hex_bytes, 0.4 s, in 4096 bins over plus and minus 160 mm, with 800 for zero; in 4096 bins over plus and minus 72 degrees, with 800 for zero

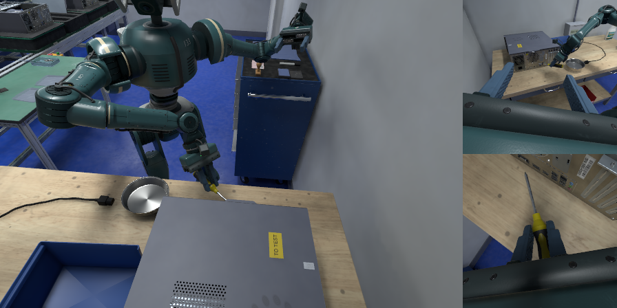R -43 584 490, 35 85 -40, -74 -1 -67, 22. L 216 295 880, -39 19 -90, -88 23 42, 80. Camera 1576, 2 68 74, 100 -4 0

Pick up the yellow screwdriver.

73D7A46046CD757ACAFF5733942D3882B959696583
